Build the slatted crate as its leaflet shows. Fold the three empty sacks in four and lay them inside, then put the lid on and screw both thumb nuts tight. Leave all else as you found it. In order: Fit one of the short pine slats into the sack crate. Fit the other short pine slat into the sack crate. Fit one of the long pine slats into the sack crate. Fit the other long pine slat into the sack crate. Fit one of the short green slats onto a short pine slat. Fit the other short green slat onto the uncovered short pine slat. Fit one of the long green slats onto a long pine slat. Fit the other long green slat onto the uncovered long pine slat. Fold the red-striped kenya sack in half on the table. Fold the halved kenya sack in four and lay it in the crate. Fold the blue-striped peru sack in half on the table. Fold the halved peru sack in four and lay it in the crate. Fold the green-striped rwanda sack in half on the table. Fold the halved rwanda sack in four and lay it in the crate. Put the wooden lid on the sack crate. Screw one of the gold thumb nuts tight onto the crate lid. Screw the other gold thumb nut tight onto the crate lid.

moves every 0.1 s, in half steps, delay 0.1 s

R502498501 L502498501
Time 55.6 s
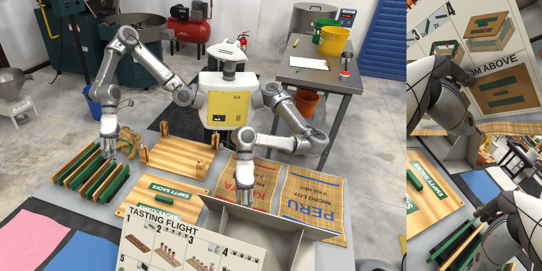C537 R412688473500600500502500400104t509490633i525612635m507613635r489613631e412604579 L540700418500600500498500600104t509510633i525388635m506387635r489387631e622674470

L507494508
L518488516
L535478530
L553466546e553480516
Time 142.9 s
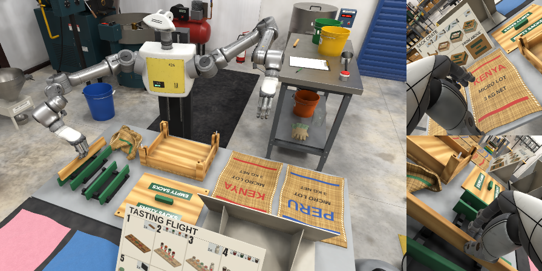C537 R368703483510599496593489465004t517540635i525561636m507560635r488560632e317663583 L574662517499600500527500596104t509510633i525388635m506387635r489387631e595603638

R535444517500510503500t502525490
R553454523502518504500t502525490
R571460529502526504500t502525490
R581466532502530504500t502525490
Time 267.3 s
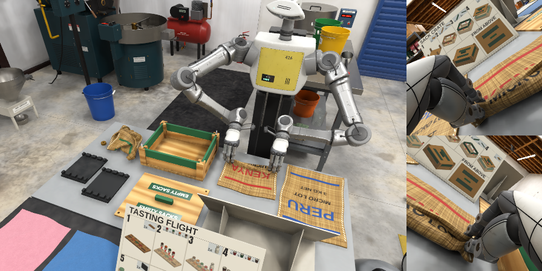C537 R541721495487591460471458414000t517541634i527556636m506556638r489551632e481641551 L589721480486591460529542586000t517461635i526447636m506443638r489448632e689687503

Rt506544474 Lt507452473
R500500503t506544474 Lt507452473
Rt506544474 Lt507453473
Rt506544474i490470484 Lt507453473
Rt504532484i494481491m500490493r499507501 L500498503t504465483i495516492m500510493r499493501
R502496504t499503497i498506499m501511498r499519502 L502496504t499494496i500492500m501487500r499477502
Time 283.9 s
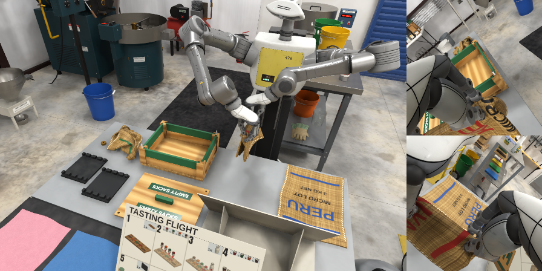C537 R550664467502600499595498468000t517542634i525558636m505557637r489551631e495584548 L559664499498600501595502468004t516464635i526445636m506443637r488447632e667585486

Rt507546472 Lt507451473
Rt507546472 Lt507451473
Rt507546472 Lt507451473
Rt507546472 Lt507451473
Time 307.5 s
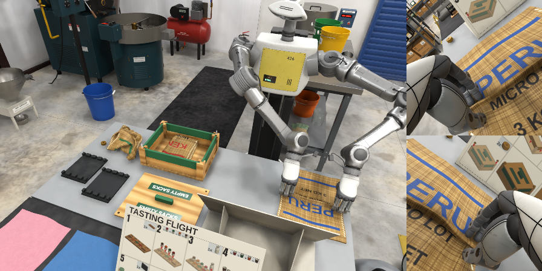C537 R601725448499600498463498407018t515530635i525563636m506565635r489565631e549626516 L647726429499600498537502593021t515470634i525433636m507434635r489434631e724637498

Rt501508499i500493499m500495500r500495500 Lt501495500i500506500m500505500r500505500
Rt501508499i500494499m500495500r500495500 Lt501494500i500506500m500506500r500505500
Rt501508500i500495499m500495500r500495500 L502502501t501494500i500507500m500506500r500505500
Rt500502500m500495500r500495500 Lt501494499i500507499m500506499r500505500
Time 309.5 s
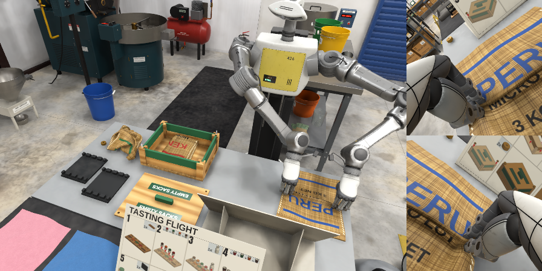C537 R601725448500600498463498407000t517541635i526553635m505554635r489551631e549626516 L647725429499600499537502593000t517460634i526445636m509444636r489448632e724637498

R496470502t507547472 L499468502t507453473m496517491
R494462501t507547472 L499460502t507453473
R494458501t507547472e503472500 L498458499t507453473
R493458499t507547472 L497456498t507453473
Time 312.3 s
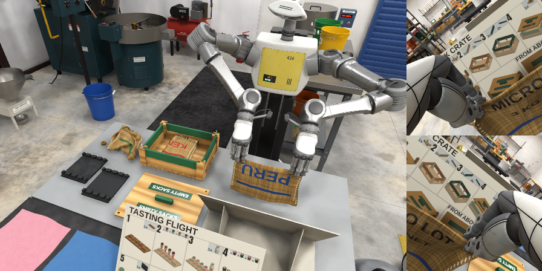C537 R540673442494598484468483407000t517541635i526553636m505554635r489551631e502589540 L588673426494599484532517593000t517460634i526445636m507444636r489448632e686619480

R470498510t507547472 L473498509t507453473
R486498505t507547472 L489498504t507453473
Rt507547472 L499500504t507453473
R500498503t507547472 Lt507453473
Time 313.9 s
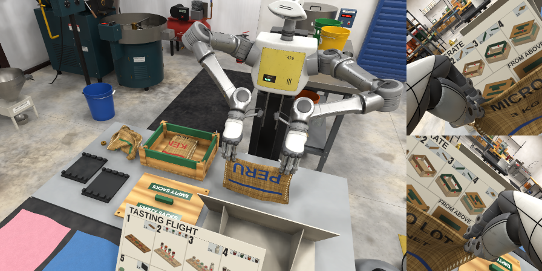C537 R533673444494599484468483407000t517541635i526553636m505554635r489551631e498589543 L581673428495598484531517593000t517460634i526445636m507444637r489448632e680619478

R500518510t507547472 L501518511t507453473
R501532518496500502500t507547472e490528497 L504534518496500502500t507453473
R502544527494500501500t507547472e487534497 L505544526494500501500t507453473
R504548534493500502500t507547472e484538498 L507548533493502502500t507453473
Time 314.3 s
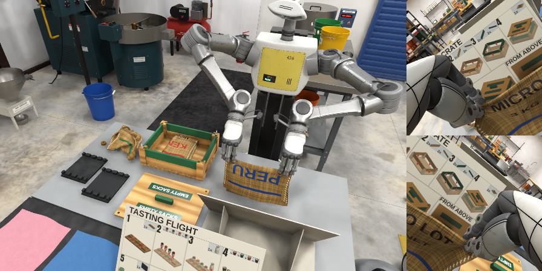C537 R533676445494598483468482407000t517541635i526553636m505554635r489551631e496592543 L581676429494598483531518593000t517460634i526445636m507444637r489448632e681623478

R506546538493500502500t507547472e483540499 L509544537493500502500t507453473
R510544543493500502500t507547472e482542501 L513544543492500501500t507453473
R511544544493500502500t507547472e484542501 L514544544492500501500t507453473
R513544545493500502500t507547472e484542501 L514542544493500502500t507453473
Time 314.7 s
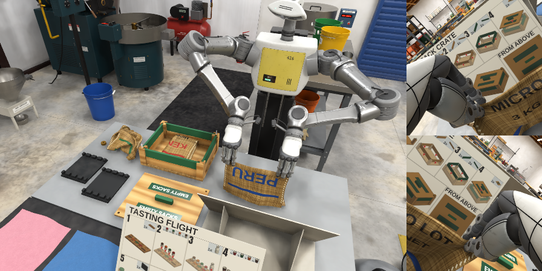C537 R535687452492597477469476408000t517542635i526553636m505554635r489551631e493599544 L582687437492597477531524592000t517460634i526445636m507444637r489448632e683630479

R513544545493500502500t507547472e488542499 L514544544493500502500t507453473
R511544544493500502500t507547472e492542497 L514544544493500502500t507453473
R512544547493500502500t507547472e491544498 L514544544493500502500t507453473
R512542547493500502500t507547472e495546496 L514542544493500502500t507453473
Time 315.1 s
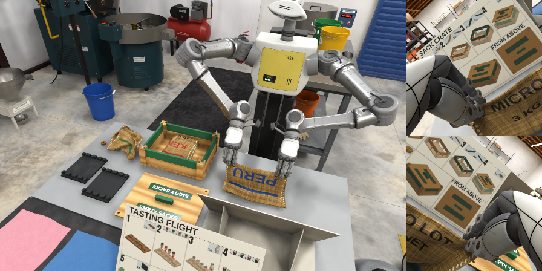C537 R537696461491596472469471410000t517542635i526553636m505554635r489551631e490607544 L585696445490596472530530591000t517460634i526445636m507444637r489448632e686638480

R513542545493500502500t507547472e495546496 L513542545493500502500t507453473m498518490
R514544547493498502500t507547472e498546496 L514542547493500502500t507453473
R514544547493500502500t507547472 L516542545492500501500t507453473
R514542547493500502500t507547472 L514540544492500501500t507453473
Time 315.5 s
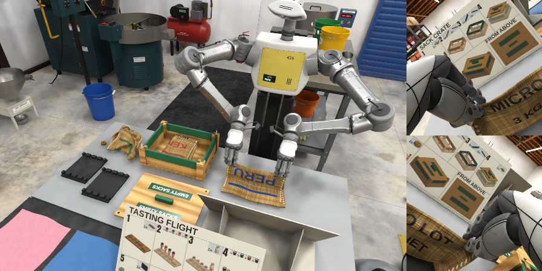C537 R540705470489594467470465411000t517542635i526553636m505554635r489551631e488616544 L587705454489594467530535589000t517459634i526445636m507444637r489448632e687647482

R513542545493500502500t507547472 L516542545494500501500t507453473e501538511
R514540547493500502500t507547472 L514540547494500501500t507453473e501536511
R515536549495500504500t507547472e495560506 L516536548494500501500t507454473e503536512
R516532551496500502500t507547472e491566515 L518532549496500502500t507454473e505536514
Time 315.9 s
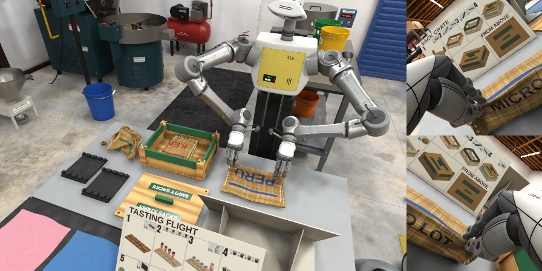C537 R543713479488592463470461413000t517542635i526554636m505554635r489551631e488626543 L590713463488592463529539587000t517459634i527445636m507443637r489448632e688655485

R515528552497500500500t507547472e496556512 L516528551t507454473e505534514
R515526552t507547472e501542506 L516524551497500500500t507453473e503530512
R514522547499500502500t507547472e504534501 L517522546t507453473e501526511
R511516534t507547472e504526501 L511516534t507454473
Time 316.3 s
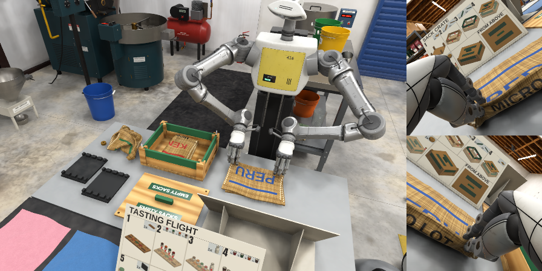C537 R546719489487591461471458414000t517542635i526554636m505554635r489551631e487638545 L594719473486591460529542586000t517459634i527445636m507443637r489448632e689663488

R506510522t507547472e502514501 L508510522t507454473
R503504512t507547472 Lt507454473
Rt507547472 Lt507454473
Rt507547472 Lt507454473
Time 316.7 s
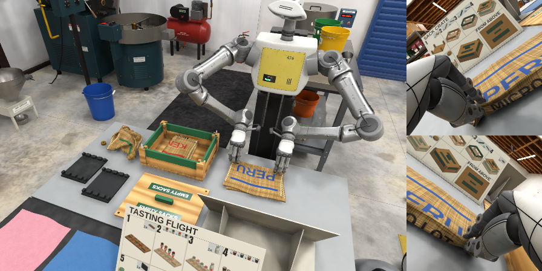C537 R548722494486591460471458414000t517542635i526554636m505554635r489551631e488642546 L595722478486591460529542586000t517459634i527444636m507443637r489448632e689666489

R500498500t507547472 Lt507454473
Rt506545474i492475486m500488493r500501500 Lt506456475i491528485m498517490r500499500
R500498503t503527487i496490495m501500498r500511501 L502496501t502474488i496513494m499504495r500490501
Rt498496498i500514500m500514500r500525501 L502496504t498505499i499488500m500484499r500476501
R501496506t496476500i499527500m499528501r500528500 L504496505t496523500i499475500m500476500r500472500
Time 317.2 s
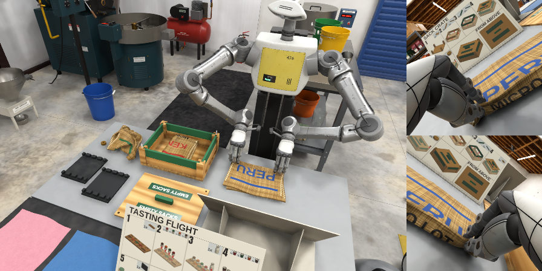C537 R548722494486591460471458414000t517543634i526555636m508555635r488554632e488642546 L595722478486591460529542586000t517459634i527444636m506443637r488446632e689666489

R502494507t495471501i500527499m500526501r500518499 L504496505t496527500i500472499m499480499r500482499
R504494508i499519499m500518500r500511499 L502494507t497520500i498480499m500485499r500489499
Rt499493499i499506499m500505499 Lt499506500i499493499m500494499
R502496507 L501496506i499500500
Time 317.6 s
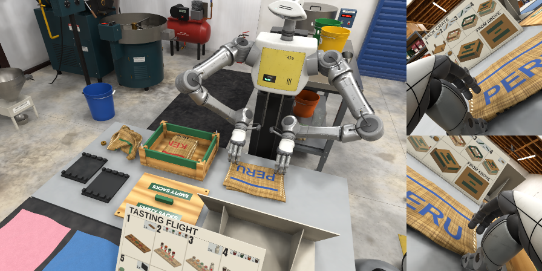C537 R548721495486591460471458414050t513518634i525584635m506583635r488581632e488642546 L596721479487591460529542586049t513482634i526416636m506419635r488419632e689666489

R502496507t500502500m500499500 L502496507
R502494507 L501496508t500499500
R502496507 L502496507
R501496506 L502496507
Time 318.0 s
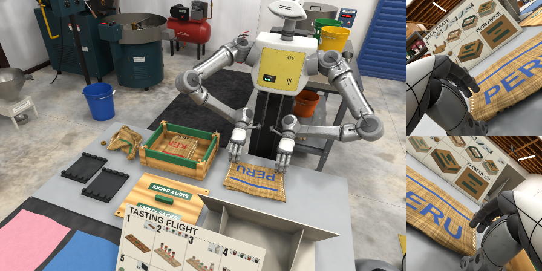C537 R549721496486591460471458414050t513518634i524584635m506584635r488584631e488642546 L596721480487591460529542586051t513483634i525416636m506416635r488416632e689666489

R502498504
hold
hold
R500498503
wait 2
R503498502 L502498501
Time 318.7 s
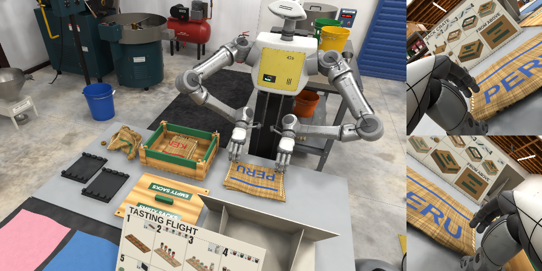C537 R549721497486591460471458414050t513518634i524584635m506584635r488584631e488642546 L596721481487591460529542586050t513482634i525416636m506416635r488416632e689666489

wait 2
L502498501
hold
R502496501500498500500 L500496503
R500486503501494498500e494478501 L502486504503504500500
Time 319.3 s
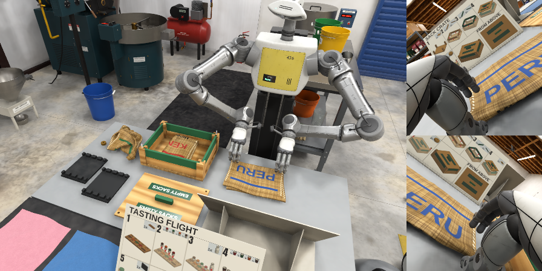C537 R549720497486591460471458414050t513518634i524584635m506584635r488584631e488642546 L597720481487591460529542586050t513482634i525416636m506416635r488416632e690666489

R499472502507490498500e486454505 L502472504507512498500
R499454502511482499500e477430513 L504454505511518496500
R501444498515476497500e470412522 L502444507513524493500
R500450490515472497500 L498450506513530493500
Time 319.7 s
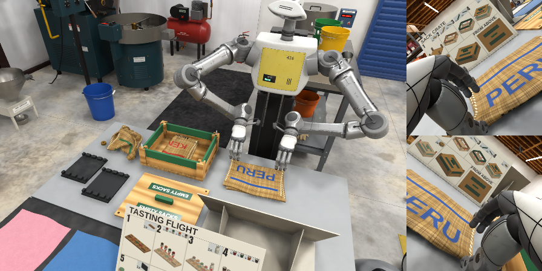C537 R549715497490593464477462410050t513518634i524584635m506584635r488584631e485634547 L597715482485593465536538585050t513482634i525416636m506416635r488416632e693660488

R500462480514468498500 L492462504512532491500
R503476470512466501500 L489476501509532492500
R504484462509466502500e497450510 L486484499508534493500
R505490461509466502500 L484490498506534495500
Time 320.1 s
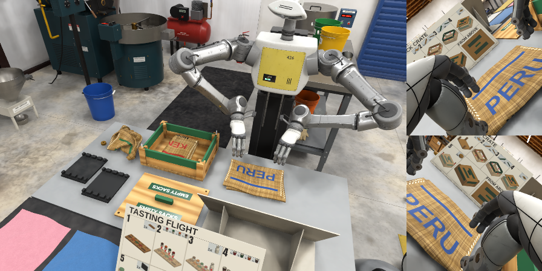C537 R550708494498596472498472404050t513518634i524584635m506584635r488584631e480618552 L595707483485596476557528578050t513482634i525416636m506416635r488416632e699646485

R503490460509464502500 L484492498505534494500e508448493
R503490460509464502500 L484492498506536492500
R503490460509466502500 L481490498506536492500
R503490460509466502500 L483490499506534492500
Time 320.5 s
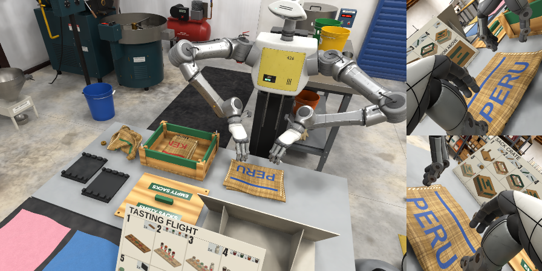C537 R551706485502598479523479405050t513518634i524584635m506584635r488584631e481610553 L592706482485598484576521562050t513482634i525416636m506416635r488416632e701635484

R503490460509466502500 L484492498505534494500
R505490461509466502500 L484492498505534494500
R506490459508466503500 L482492497506534492500
R506492459508466503500 L481490498508534493500
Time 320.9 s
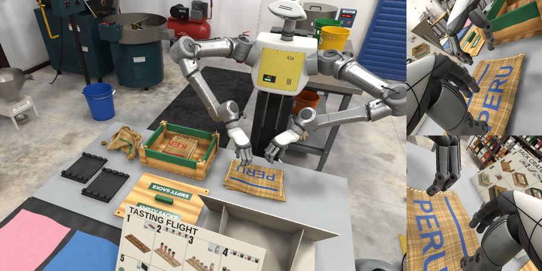C537 R552705477505599487546486413050t513518634i524584635m506584635r488584631e483606551 L588705482488599491590515541050t513482634i525416636m506416635r488416632e699626483

R507494462507466501500 L482492501505534494500
R511496463506466502500 L483496502502534494500
R517502465505466504500 L483502502502534494500
R523506464502464504500 L482506504502534494500
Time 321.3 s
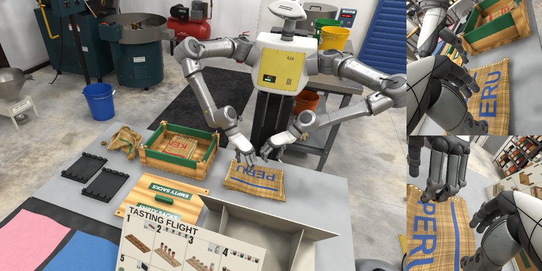C537 R553704468506600493567491426050t513518634i524584635m506584635r488584631e489605545 L585704482491600497598509518050t513482634i525416636m506416635r488416632e692615481

R523510464502464504500 L482508504501534496500
R521510466502466504500e543538457 L482510504499536494500
R523510467502466504500e543542460 L482510504499536494500
R523510467502468504500 L482508504499534494500
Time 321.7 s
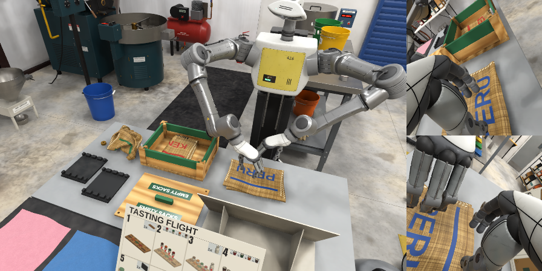C537 R558706460504600497584495446050t513518634i524584635m506584635r488584631e497610537 L581706482495600500600505492050t513482634i525416636m506416635r488416632e679605480

R520508470503470502500 L484508505501530496500
R516504479502478501500 L489506504500522497500
R510502487499486502500 L495502504500512497500
L499500504498506499500
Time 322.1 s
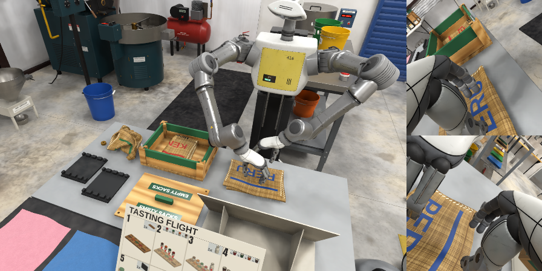C537 R562708454502600500594498466050t513518634i524584635m506584635r488584631e506617530 L577708482498600501595502470050t513482634i525416636m506416635r488416632e664597481

L500498503500502500500
hold
hold
R502504501 L498506503
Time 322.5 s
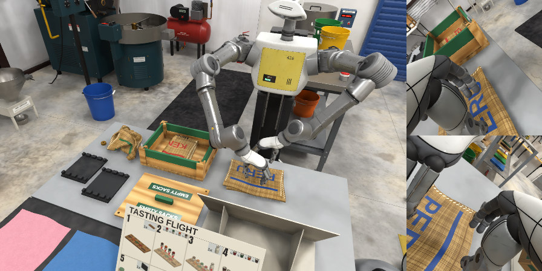C537 R562708453502600499595498468050t513518634i524584635m506584635r488584631e507618529 L577708483498600501595502468050t513482634i525416636m506416635r488416632e662596481

R504512501500498500500 L495512504500498500500
R509524502 L491524505500496500500
R510534500500496500500 L489532504500496500500
R511536499500496500500 L489536504500496500500
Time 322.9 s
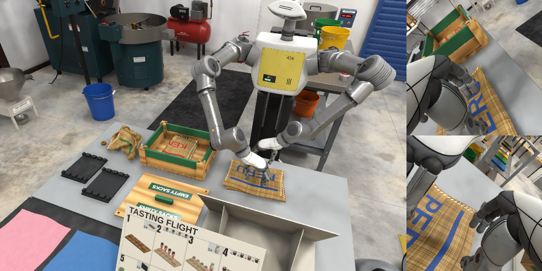C537 R563711453502600499595498469050t513518634i524584635m506584635r488584631e508620528 L576711483498600501595502469050t513482634i525416636m506416635r488416632e662599480

R511532499500496500500 L489534504499496502500
R506528502 L494530505
R505524504500498500500 L496524505500498500500
R503522502 L498522503
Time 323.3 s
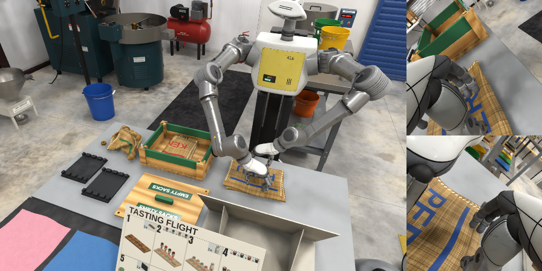C537 R565719452502600500596498471050t513518634i524584635m506584635r488584631e511627527 L574718483498600501596502471050t513482634i525416636m506416635r488416632e661608478

R502522501 L498522503
R502520501499498502500 L499520504499498502500
R503518502 L498518503
R503512502 L500514503
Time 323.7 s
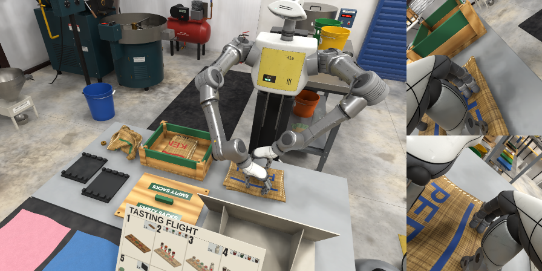C537 R565724452502600500596498473050t513518634i524584635m506584635r488584631e513631526 L573723484498600501596502472050t513482634i525416636m506416635r488416632e661613478

R500508503 L499508502
hold
Ri501500501m500501501 L500504503
Lm500500501
